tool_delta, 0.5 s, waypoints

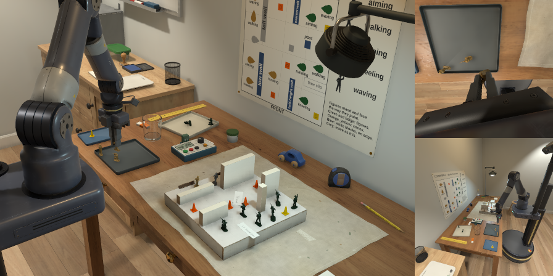R -313 754 1439, 0 100 -1, 79 -1 -62, 12. Base. Camera 861, 1 45 89, 100 -2 0

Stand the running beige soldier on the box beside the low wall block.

R494657482500500515499 B500500500
